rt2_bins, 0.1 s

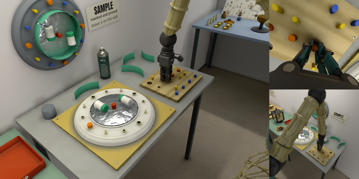R 515 -531 26, -1 1 -100, 43 90 0, 18. Base. Camera 577 494 691, 9 -80 -59, -100 -9 -3

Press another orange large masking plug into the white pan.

0 135 132 140 128 128 128 254 128 128 128
